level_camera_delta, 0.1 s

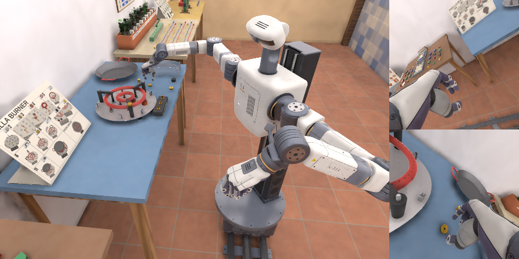R -305 760 1487, 0 100 0, -93 0 36, 24, tips 15 20 125, 15 74 126, 6 44 75, -10 40 66, -21 39 60. L 123 596 452, 0 100 1, 100 0 5, 25, tips 15 -27 124, 24 -67 126, 7 -67 126, -10 -40 66, -21 -40 60. Base. Camera 819, 0 63 78, 100 1 0

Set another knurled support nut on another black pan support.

R501508499t500500500i500500500m500500500r500501499l500500500 L500500500500500500499t500500500m500500500r500500500l500500499 B500500500
